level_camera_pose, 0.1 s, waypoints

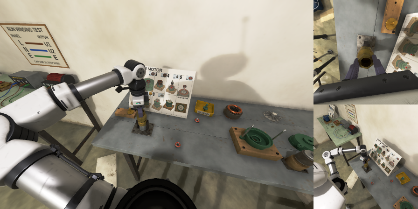R -83 386 384, 0 100 0, -13 0 99, 38. Base. Camera 530, 0 66 75, 100 0 0
R479596346500600500487500599038 B500500500

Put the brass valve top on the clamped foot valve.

R479597346500600500549500587000 B499500500
